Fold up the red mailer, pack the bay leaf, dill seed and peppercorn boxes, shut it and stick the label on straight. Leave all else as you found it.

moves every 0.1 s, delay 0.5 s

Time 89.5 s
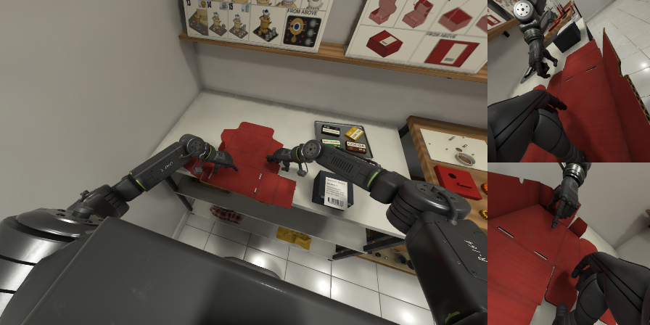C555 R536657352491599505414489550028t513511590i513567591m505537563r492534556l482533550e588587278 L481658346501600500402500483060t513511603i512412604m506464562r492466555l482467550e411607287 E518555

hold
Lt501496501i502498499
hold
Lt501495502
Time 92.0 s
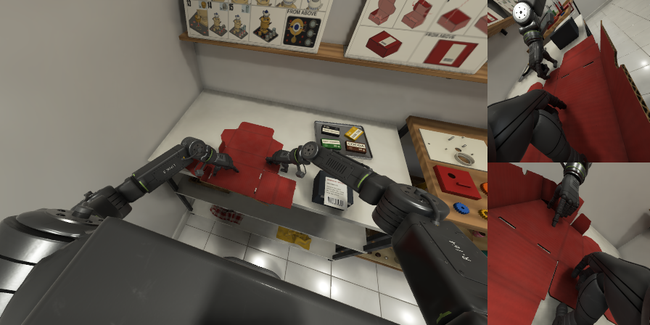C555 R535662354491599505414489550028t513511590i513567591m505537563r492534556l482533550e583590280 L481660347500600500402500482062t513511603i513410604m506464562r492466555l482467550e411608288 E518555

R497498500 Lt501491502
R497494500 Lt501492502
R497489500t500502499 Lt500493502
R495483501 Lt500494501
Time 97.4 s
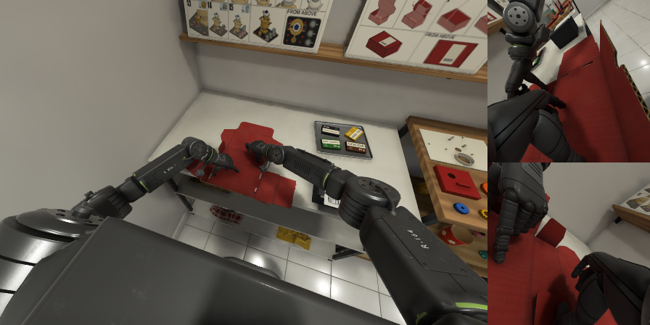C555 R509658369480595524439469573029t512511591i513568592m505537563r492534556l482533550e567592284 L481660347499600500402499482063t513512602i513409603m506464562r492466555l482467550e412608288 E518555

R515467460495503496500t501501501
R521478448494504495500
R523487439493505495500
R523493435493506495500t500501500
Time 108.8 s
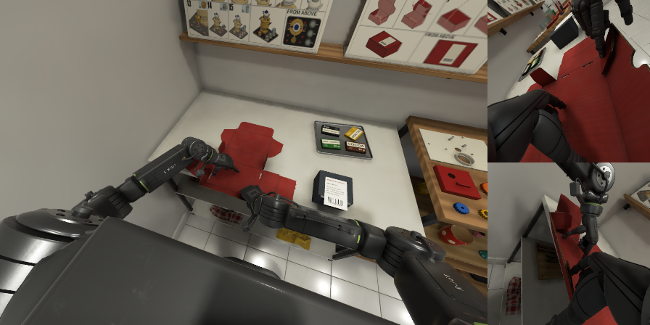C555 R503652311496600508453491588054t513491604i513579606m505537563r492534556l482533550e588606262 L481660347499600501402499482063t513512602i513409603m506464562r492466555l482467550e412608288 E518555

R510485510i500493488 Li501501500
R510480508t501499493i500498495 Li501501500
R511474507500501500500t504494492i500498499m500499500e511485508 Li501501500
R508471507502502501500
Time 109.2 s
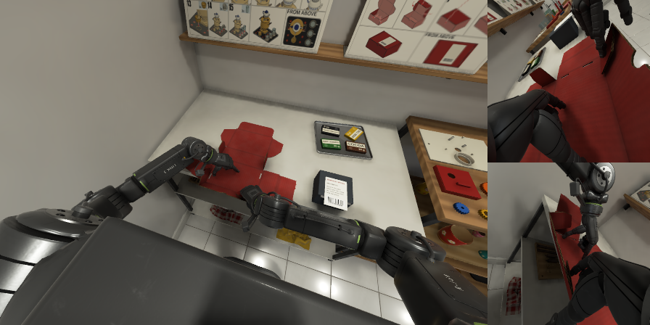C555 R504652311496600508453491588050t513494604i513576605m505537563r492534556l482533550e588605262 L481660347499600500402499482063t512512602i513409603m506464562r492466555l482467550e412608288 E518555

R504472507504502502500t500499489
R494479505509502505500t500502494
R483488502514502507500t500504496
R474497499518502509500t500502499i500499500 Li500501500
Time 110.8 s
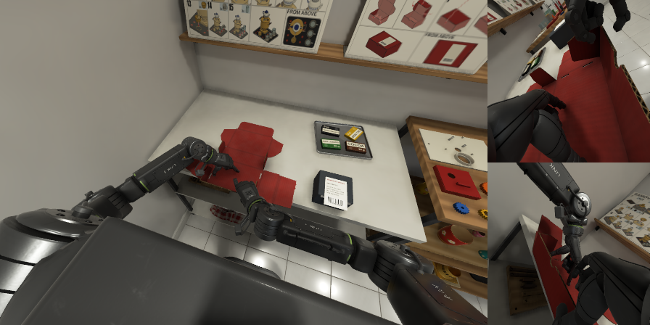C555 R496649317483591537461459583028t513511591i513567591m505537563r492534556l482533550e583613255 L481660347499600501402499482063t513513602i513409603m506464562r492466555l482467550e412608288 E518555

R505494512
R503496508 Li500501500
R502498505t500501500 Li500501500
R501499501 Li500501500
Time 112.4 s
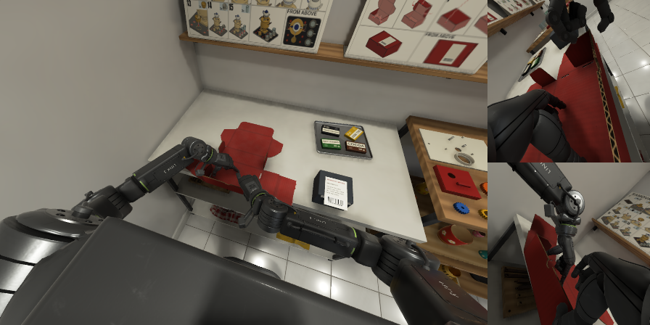C555 R500642320483591537462459583028t513512591i513567591m505537563r492534555l482533550e588609257 L481660347499600500402499482063t512512602i513409603m506464562r492466555l482467550e412608288 E518555

R550539494510516502500e513505454
R543542502512513502500e505506465
R536541507511510501500
R528536509508507500500 Lt501494501
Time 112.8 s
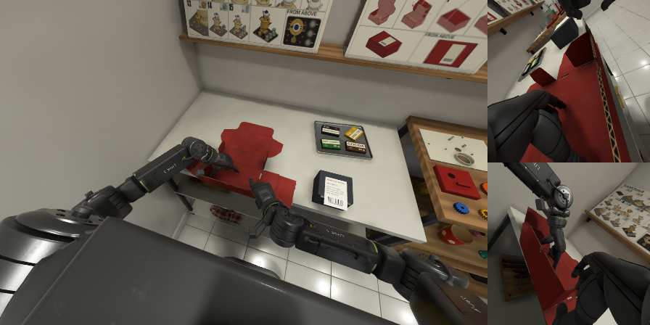C555 R514643311488593536472462588028t513512591i513567591m505537563r492534555l482533550e597609245 L481660347499600501402499482063t512512602i513409603m506464562r492466555l482467550e412608288 E518555

R520528508505504500500
R516518514503503500500
R514510524
R512501526500500500500 Li501501500
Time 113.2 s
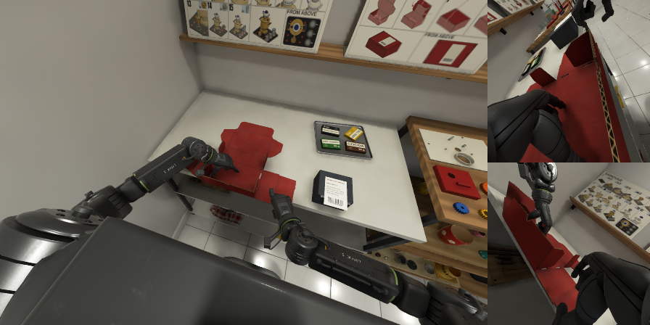C555 R529654310493588546487453588028t513512591i513567591m505537563r492534555l482533550e600610233 L481660347499600501402499482063t512512602i513409603m506464562r492466555l482467550e412608289 E518555

R509492520500499500500
R505481512500497500500 Li501502500
R502472506500495500500e515485508
R499464505500493500500e518481510
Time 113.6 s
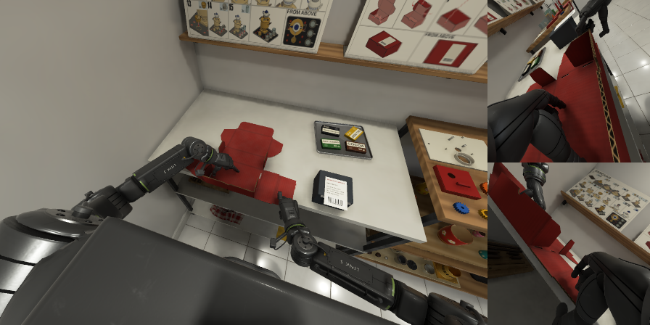C555 R535662313495586551492448585028t513512591i513567591m505537563r492534555l482533550e599612232 L481660347499600501402499482063t512512602i513409603m506464562r492466555l482467550e412608289 E518555

R495458505500492500500t500499500e518479513 Lt501493502
R490455508499492500500 Li500501500
R486453512496492499500
R480454515494492499500 Lt501492502
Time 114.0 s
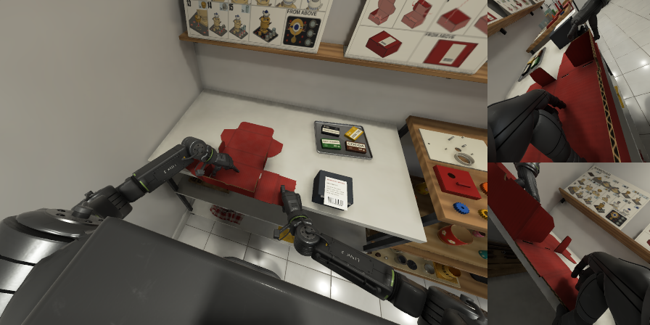C555 R538660319494586551491448585028t513511591i513567591m505537563r492534555l482533550e601609234 L481660347499600501402499482063t513512602i513409603m506464562r492466555l482467550e412608288 E518555

R474455517492491498500t499501499 Li501501500
R466460519493491498500e493481547
R460466520495492498500t499501499e485486549 Li502501500
R454473520496493499500e476492547 Li502501500
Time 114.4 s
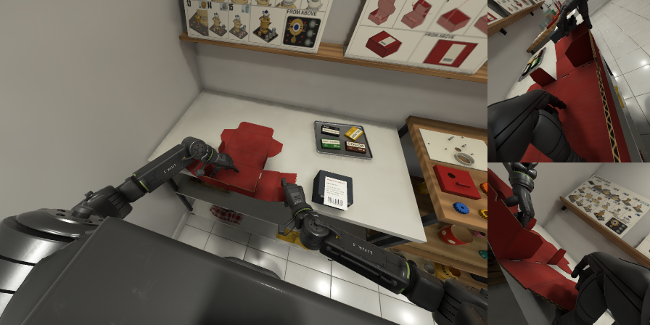C555 R536648321490586551484449584029t514510591i513567591m505537563r492534555l482533550e606603239 L481660347499600501402499482063t512513602i512409603m506464562r492466555l482467550e412608288 E518555

R451480521497494499500e470496545 Li502501500
R457486518498495500500 Lt500493501
R469492513
R485494507498498499500t501500500
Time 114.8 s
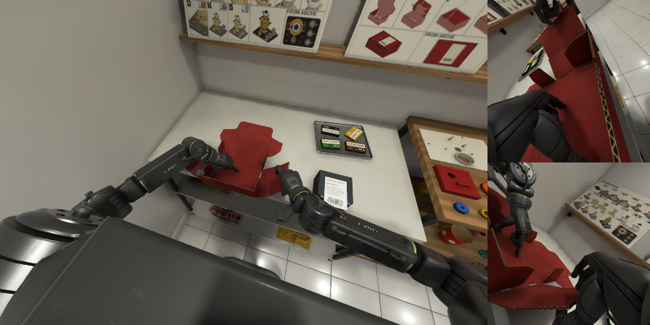C555 R529635326488589543476455586028t513511590i513567591m505537563r492534555l482533550e604598252 L481660347499600501402499482063t513512602i512409603m506464562r492466555l482467550e411608288 E518555

R497493502496499499500
R507488500493499497500 Li502501500
R514483498489499496500t501500500 Li502501500
R517481497487499495500t501500500 Li502501500
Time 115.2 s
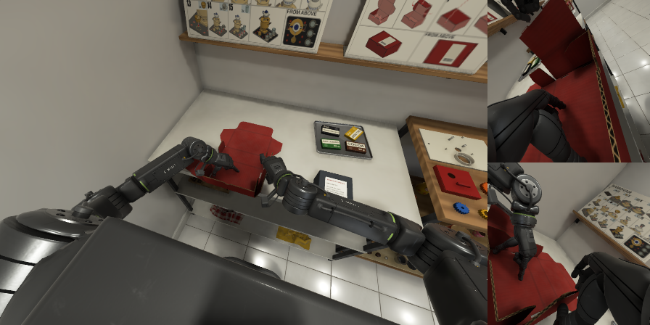C555 R515629332486591540470458586028t512511590i513567591m505537563r492534555l482533550e596597264 L481660347499600501402499482063t513512602i512409603m506464562r492466555l482467550e412608288 E518555

R515482497488499496500 Lt500493502i502501500
R511487497491500497500 Li502501500
Li502501500
hold
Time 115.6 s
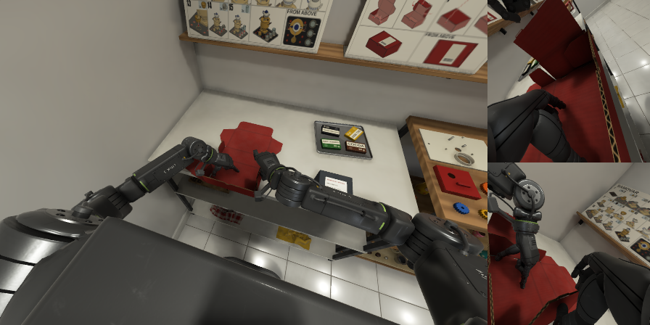C555 R514626333487593535468462587028t512511590i513567591m505537563r492534555l482533550e597594267 L481660347499600501402499482063t513512602i512409603m506464562r492466555l482467550e412608288 E518555

Lt500493501
Li502500500
hold
hold
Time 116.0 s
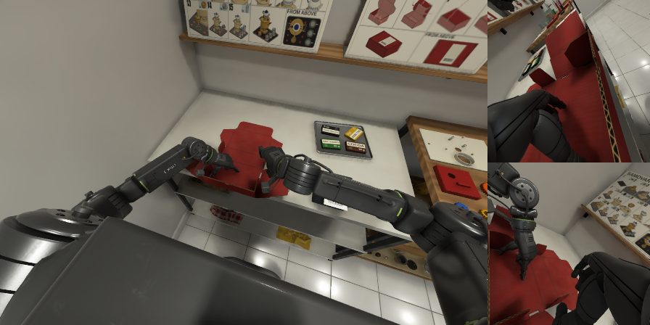C555 R518621332491597524467474591028t513511590i513567591m505537563r492534555l482533550e599587269 L481660347499600501402499482063t513512602i513409603m506464562r492466555l482467550e412608288 E518555

hold
hold
Li502501500
Li502501500
Li502501500
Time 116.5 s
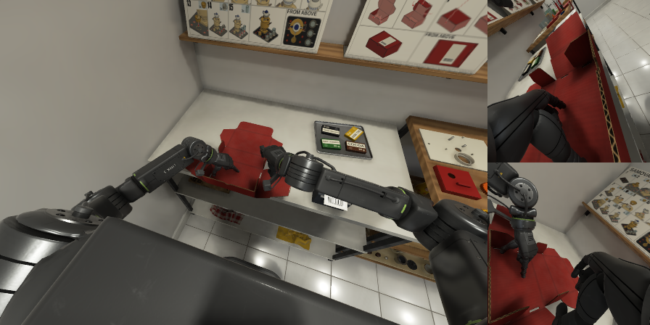C555 R519621332491597523467475591028t513511590i513567591m505537563r492534555l482533550e599587269 L481660347499600501402499482063t513513602i513409603m506464562r492466555l482467550e411608288 E518555

Li502501500
Li502501500
Li502501500
Li502501500
Li502501500
Li502501500
Lt500493501i502501500
Li502501500
Lt500493502i502501500
Li502502500
hold
Lt500492502
R500500500 Li502501500
Li502501500
Li502501500
Li502501500
Li502501500
Li502501500
Lt500493501i502501500
hold
hold
Li502501500
Li502501500
Li502501500
Li502501500
Li502501500
Li502501500
Li502501500
Li502501500
Li502501500
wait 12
Li501501500
hold
hold
Lt500493502
hold
hold
Lt500492502
Li502501500
Li502501500
Li502501500
Lt500493501i502501500
Li502501500
Li502501500
Li502501500
Li502501500
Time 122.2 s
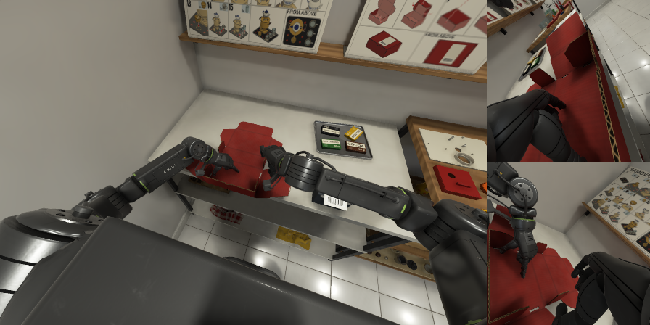C555 R519621332491597523467475591028t513511590i513567591m505537563r492534555l482533550e600587269 L481660347499600501402499482063t513512602i513409603m506464562r492466555l482467550e412608288 E518555

Li502501500
Li502501500
Li502501500
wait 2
R501502504499497499500t500502500i500498500
R502504509499493499500t501508500i501492501
R503509519498487498500t500508500i500497500
R505512527497482497500t500510498i501490497m500500498r500500499l500500499e502478512
R506515533496477497500t500501500i500497500m500500499r500500501l500500501
R507515536496475497500i500496501l500500501
R508516538496474497500t501498501i500499502m500500501r500500501
R509515540497474497500t500502500
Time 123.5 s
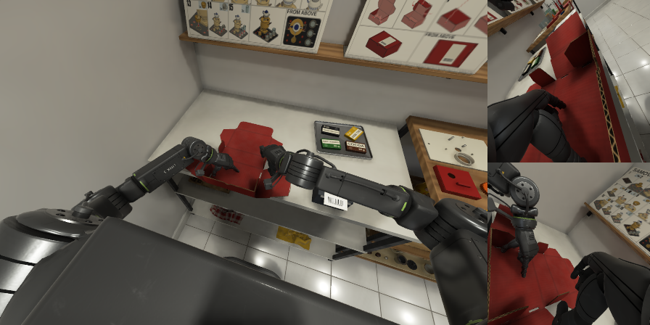C555 R519622334491597522461477589020t514517590i514562592m505537563r492534555l482533550e600585270 L481660347499600501402499482063t513512602i513409603m506464562r492466555l482467550e412608288 E518555

R509515541497475497500t500506498i501493497m500499500r500500499l500500499
R509514542497475497500t501516494i503485492m500500497r500500497l501500498
R508515541498476497500t500501500i500498500m500500501r500500499l501500500 Li501501500
R506517536498477498500t500497502i499506503m500500501r500500501
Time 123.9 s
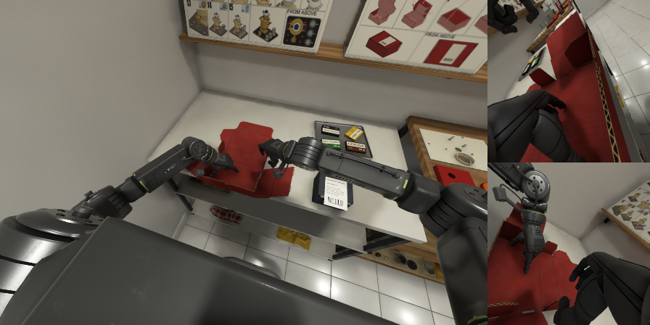C555 R521628343491599514439483577016t514519590i514558592m505537562r492534556l482533550e599577276 L481660347499600501402499482063t513512602i513409603m506464562r492466555l482467550e412608288 E518555

R503522527499481499500m500500502l500500501
R502528517499486499500
R501534508
R500535503
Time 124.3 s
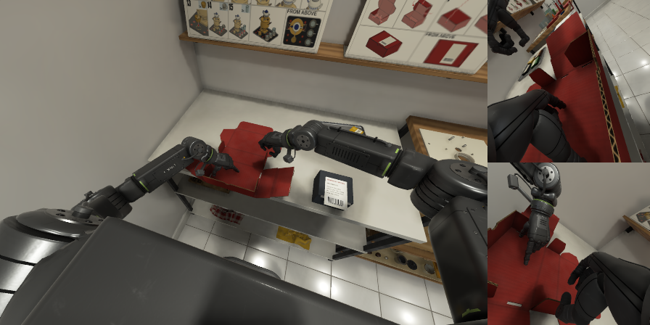C555 R524633356492599507420489559000t514529587i516547587m505536560r492533554l482533549e590573284 L481659347499600501402499482063t513512602i513409603m506464562r492466555l482467550e412608288 E518555

R500531501
R500524500
R500515499500500500500
hold
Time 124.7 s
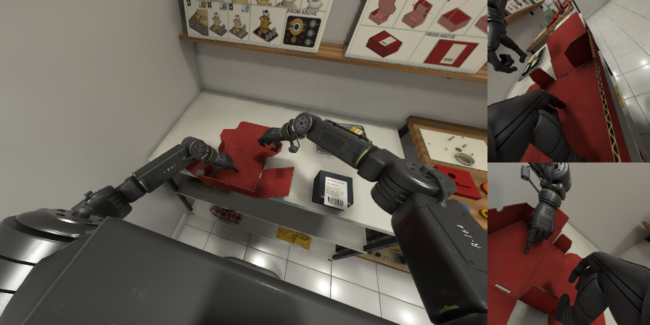C555 R525640363492600504411491545012t514522591i514557592m505536562r492533556l482533550e577580287 L481659346499600501402499482063t513512602i513409603m506464562r492466555l482467550e412608288 E518555

hold
Lt500493502
hold
hold
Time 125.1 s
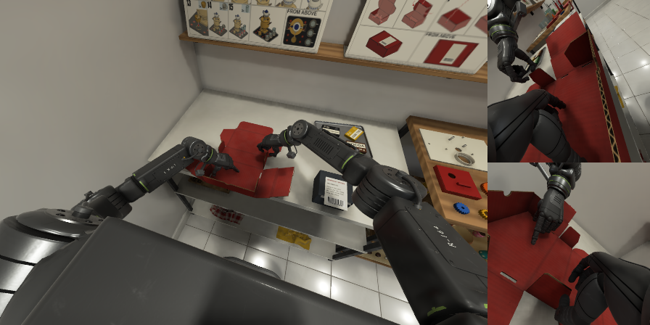C555 R525649363492600504410491544012t514522591i514557592m505536562r492534556l482533550e572584287 L481659347499600501402499482063t513512602i513409603m506464562r492466555l482467550e412608288 E518555

Li502501500
Lt500493501i502501500
Li502501500
Rt500503500i500497500 Li502501500
Rt501505500i501495500
hold
Ri500495500
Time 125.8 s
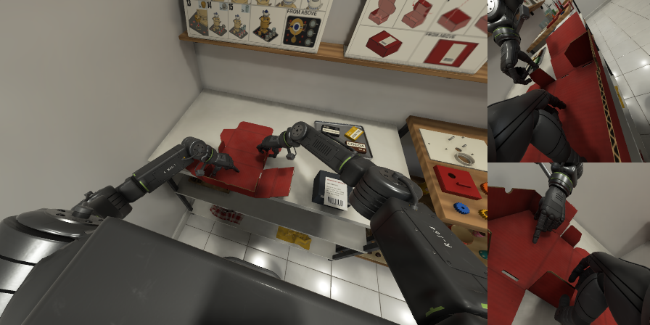C555 R524649363492600504411491544012t514522591i514557592m505536562r492534556l482533550e572585287 L481659347499600501402499482063t513512602i513409603m506464562r492466555l482467550e412608288 E518555

Ri500495500
Rt500501500i500495500 Lt499494501
Rt500502500i501495500
Rt500502500i501495500
Rt500504500i501495500
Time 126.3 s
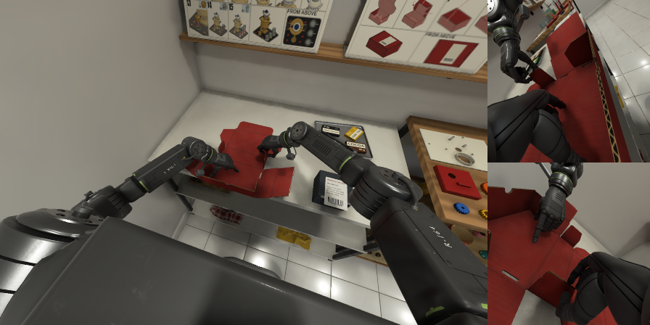C555 R525649363492600504411491544005t515527591i515552592m505536562r492534556l482533550e572585287 L481659347499600501402499482063t513512602i513409603m506464562r492466555l482467550e412608288 E518555

Rt499504500 Lt499493501
Rt500504500
Rt500502498i500497498 Li501502500
Rt501506496i501492495m500500498r500500498l500500498
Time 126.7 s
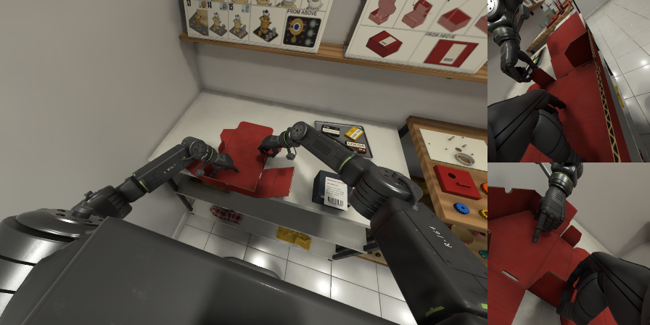C555 R525649363492600504411491544000t515528591i516546592m505536562r492534556l482533550e572585287 L481659347499600501402499482063t513512602i513409603m506464562r492466555l482467550e412608288 E518555

Rt502511493i503488491m500500497
Rt502512493i502488491r500500497l501500498
R500497497501500499500t502514493i502487491m500500497l501500498
R499495494502500499500m500500497r500500498 Li502502500
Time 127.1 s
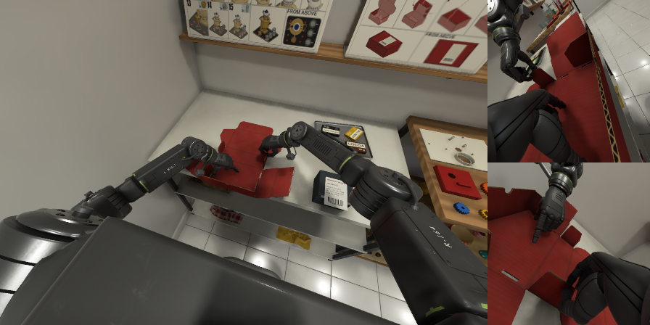C555 R525649363492600504411491544000t515531591i516544592m505536562r492534556l482533550e572585287 L481659347499600501402499482062t513512602i513409603m506464562r492466555l482467550e412608288 E518555

R498492489504501498500r500500498l500500498e524493495
R495490484505501498500t503514492i503487490m500500497r500500498l500500498e529490494
R494490478506502497500 Lt499492502
R492491475506502497500m500500497r500500498l500500498 Li501502500
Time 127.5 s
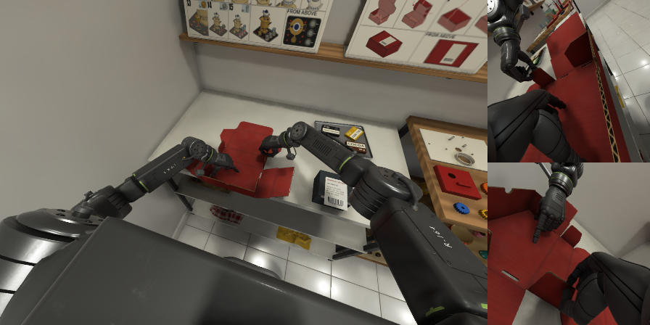C555 R525649363492600504411491544000t514531590i516543592m505536559r492533553l483533548e572585287 L481659347499600501402499482063t513512602i513409603m506464562r492466555l482467550e412608288 E518555

R491494472506502497500 Li500502500
R490496471506501498500
R489500470506501498500m500501499r500501498l500501499
R488505470506501497500 Lt500491502
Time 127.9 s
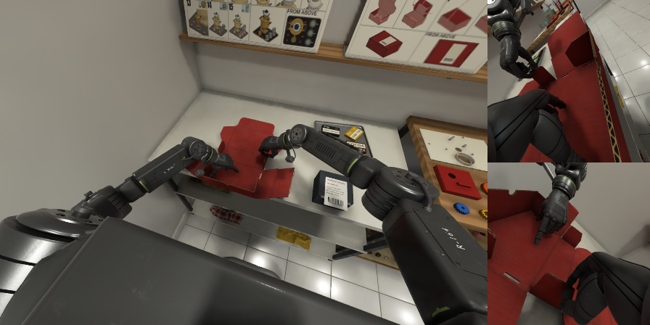C555 R523647359495599509411492544000t514532591i516543593m505537556r492533551l482533546e580582285 L481659346499600500402499482063t513512602i514409603m506464562r492466555l482467550e411608288 E518555

R488510470506501497500
R490515472506501497500
R491518476505501497500e505515490 Lt501492502i497501500
R494519481504501497500t504512494m500500499r499501499l500501499
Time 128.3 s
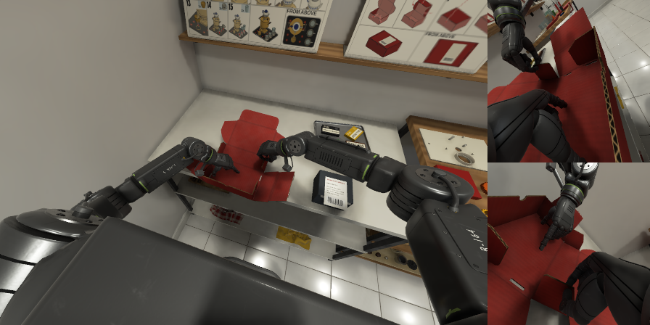C555 R521645352499599517412491546000t513532591i516543593m505537554r492533549l482533544e587577283 L481659346499600500402499483063t512512602i516409603m506464562r492466555l482467550e411608288 E518555

R495518487503501498500 Li496501500
R497517491502500498500
R499516495500500500500 Li495502499
R501515499497499501500 Lt502493501
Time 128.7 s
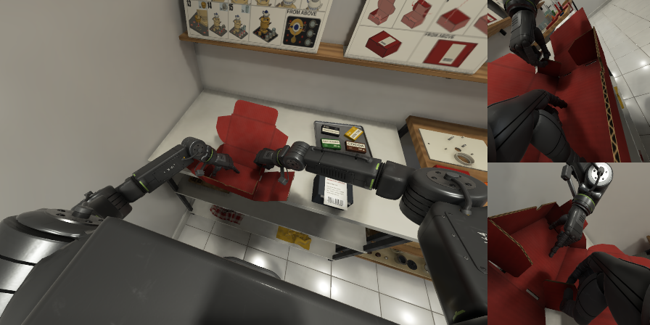C555 R518647344502597523412491546000t513532589i516544593m505538553r492534548l482534544e591579281 L481659347499600500402499483062t512512602i516409603m506464562r492466555l482467550e412608289 E518555

R502514501
R503513503496499501500
hold
R504511504498500500500 Lt503495501
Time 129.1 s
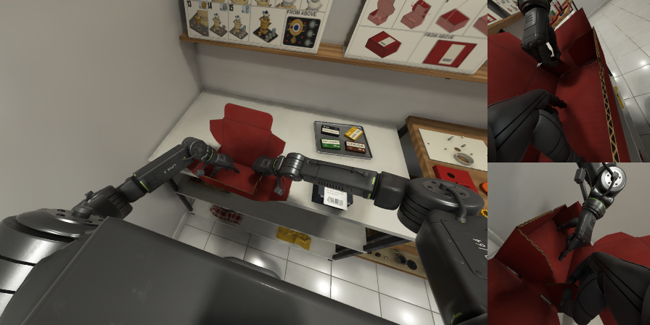C555 R516651341503596526412490546000t515532590i516543592m506537552r491535547l482535543e591583279 L481660347499600500402499483062t511511602i514409603m506464562r492466555l482467550e412608289 E518555

R504510504
Lt503496501
Lt503496501i500500499
Lt503496501i501500500
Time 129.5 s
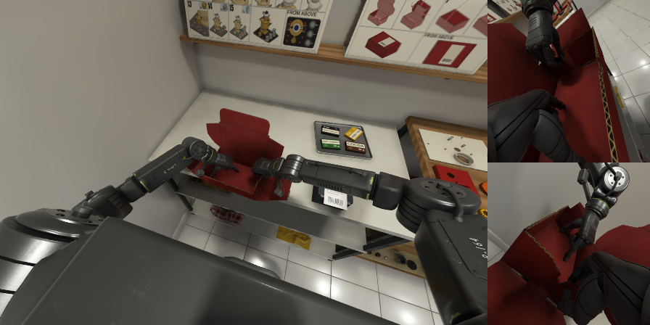C555 R516652340502597524412490546000t515531590i516543592m506538551r491535547l482535543e591582281 L481660347499600501402499483061t512510602i511410603m506464562r492466555l482467550e412608290 E518555

R504509503
hold
Lt503496501i501499500
hold
L500505500i502499499
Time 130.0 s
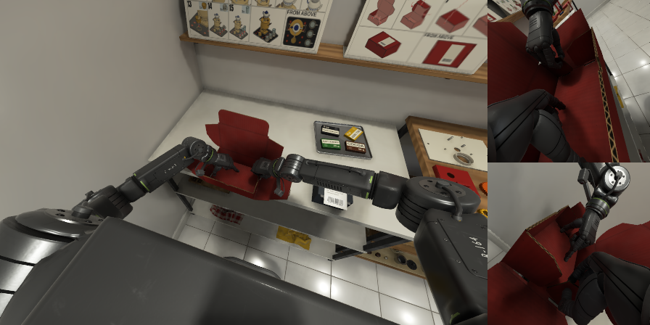C555 R516653340502597524412490546000t515531590i516543592m506538551r491535547l482535543e591582281 L481660347499600501402499482061t512511602i511410603m506464562r492466555l482467550e412608289 E518555

L500502501i502500500
L501494501i502501500
L501483502
L500466501500501497500t502498500
L497451501500503496500t499502500i500498499
Rt503514492r500501500 L491443499501506493500t498503500i499498499
L484441499501509491500
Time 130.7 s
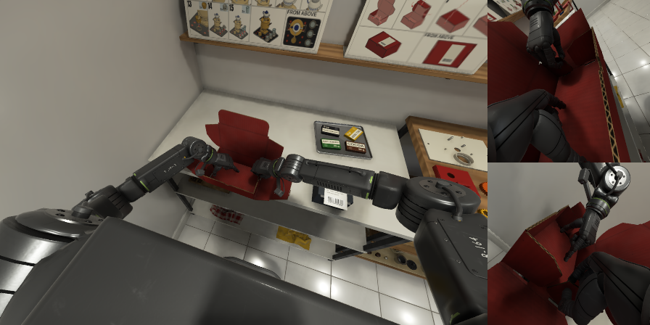C555 R516653340502597524412491546000t514531590i516543592m506538550r491535547l482535543e591582280 L481659347499600500402499482059t514509603i513410603m506464562r492466555l482467550e412608289 E518555

L482449499501509490500
L483459500501509491500t499501500
L488474500500506493500
hold
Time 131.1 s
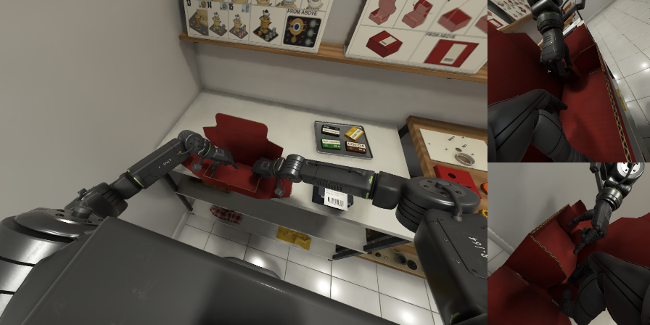C555 R517653340502597523412491546000t514531590i516542592m506538550r491535547l482535543e591582279 L480647347503600501401503485058t514509603i514413605m506464562r492466555l482467550e408604289 E518555

hold
hold
hold
hold
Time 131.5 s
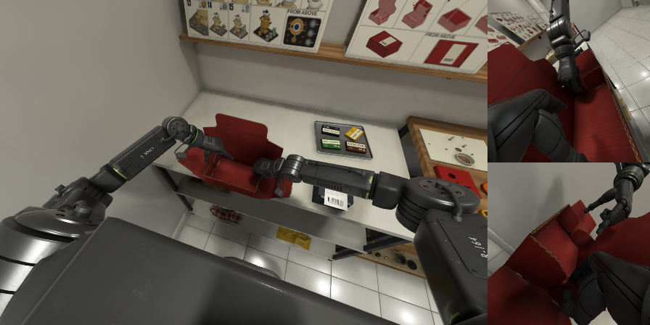C555 R517653340502597523412491546000t513531590i516542592m506538550r491536547l482535543e591582279 L476633347512599502401512494059t513511603i513414605m506464562r492466555l482467550e402599289 E518555

hold
hold
hold
hold
Li501497499m499500502r500500501
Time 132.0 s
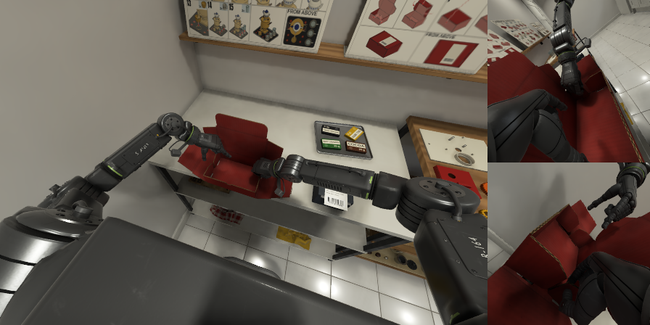C555 R517653340502597523412491546000t513531590i516542592m506538550r491536547l482535543e591582279 L475632347514599501401514495059t513511603i513413605m506464562r492466555l482467550e402598289 E518555

Li502497499m499497516r500503508l500500502
Li504497499m498479535r499496529l501501519
Lm498458539r497468545l498483538
Li503497499m499451526r496444537l493454536
Lm500466509r496450519l493449519
Li501497499m500482500r501474502l496461499
Lr502488498l501485495
Ll501492496
Rt504514491i503488491 Lm500499500l500496498
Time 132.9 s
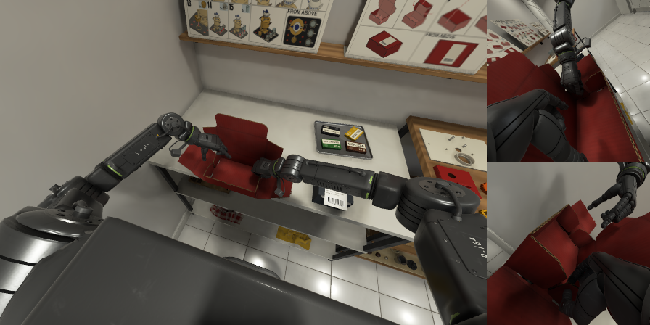C555 R517653340502597523412491546000t513531590i516542592m506538550r491536547l482535543e591582279 L475632347514599501401514495072t513511603i516414605m503437602r489454594l482463580e402598289 E518555

Lr500499500
hold
hold
hold
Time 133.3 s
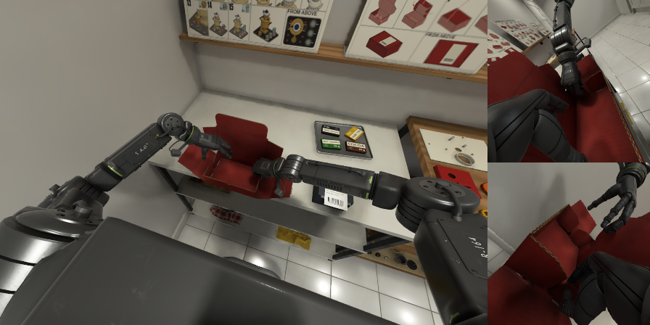C555 R517653340502597523412491546000t513531590i516542592m506538550r491536547l482535543e591582279 L475632347514599501401514495080t513511603i518413605m503411605r489413603l477415588e402598289 E518555

hold
hold
L501499499
hold
hold
hold
hold
hold
hold
hold
hold
hold
hold
Rt505515491
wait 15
L505496498501498499500
L510492497501495497500
L519485495502490493500
L526479493503485490500
L533474492504482488500
L536471491504480487500
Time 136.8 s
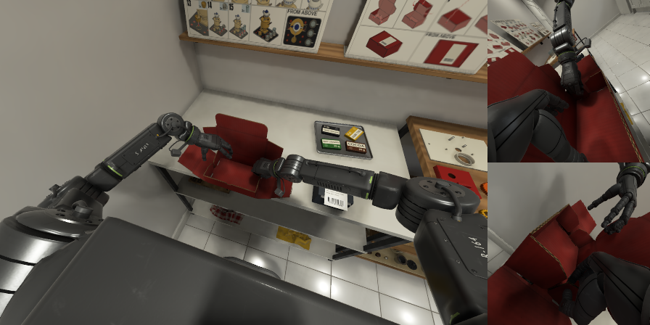C555 R517653340502597523412491546000t514531590i516542592m506538550r491536547l482535543e591582279 L475632347514599501401514495080t512511603i518412605m503410605r489410602l476412586e402598289 E518555

L538470490504479486500
L539470490504480485500e518525486
Rt506515491i503489492 L537472493504481486500e528532486
L533475498504484488500e538536487
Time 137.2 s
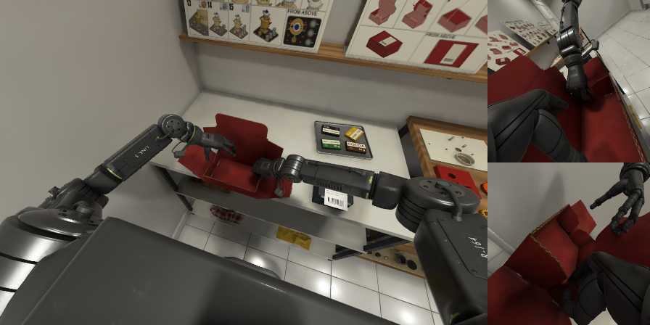C555 R517653340502597523412491546000t514531590i516542592m506538550r491536547l482535543e591582279 L481628346520598505403521484080t512511603i518412605m503410605r489410602l476412586e401600287 E518555

L527481506503488491500e541533492
L520487513502492494500e541527498
L514493516e534519502
L509497516e528513505
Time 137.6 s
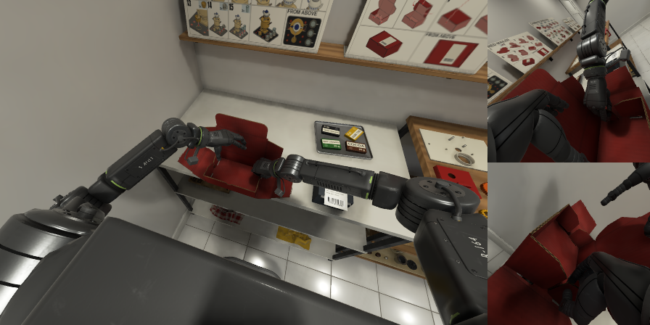C555 R517654340502597523412491546000t514531590i516542592m506538550r491536547l482535543e591582279 L492619343531594514413534466080t513511603i518412605m503410605r489410602l476412586e405606283 E518555

L509499520e528510509
L510501525e526505514
L511502527r500498499
L510503525r499497499
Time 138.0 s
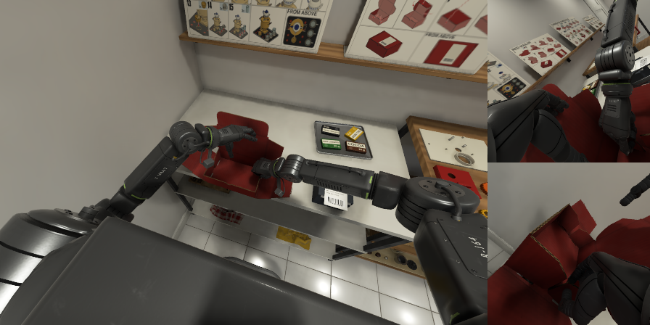C555 R517654340502597523412491546000t514531590i516542592m506538550r491536547l482535543e591582279 L501613346538590521421543456080t513511603i518412605m503410605r489410602l476412586e417615281 E518555

L507502518r499496499
L503501508
L498499495r498496499
L494497484e498506487
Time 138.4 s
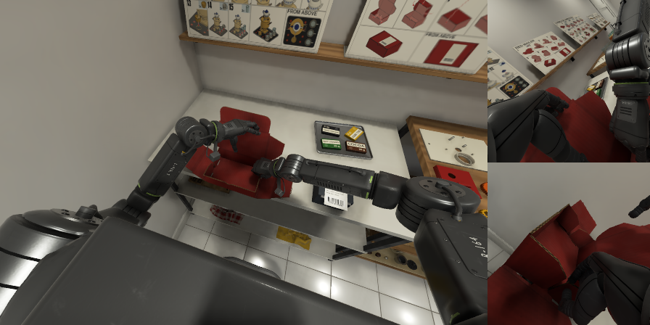C555 R517653340502597523412491546000t514531590i516542592m506538550r491536547l482535543e591582279 L503613352538590522422544455080t513511603i518412605m503410605r490412603l476412586e425617285 E518555

L493497480e500509483
L493498479e503510482
L493499478
L492499476
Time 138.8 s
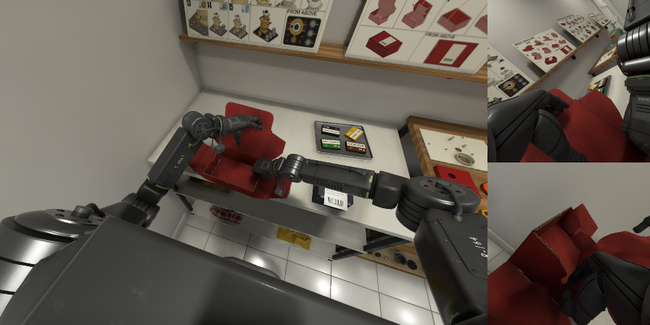C555 R517653340502597523412491546000t514531590i516542592m506538550r491536547l482535543e590582279 L505614357538590522422544456080t513511603i518412605m503410605r490411603l476412586e427617287 E518555

L492500476
L493500480
L496500487r501501500
Lr501502500
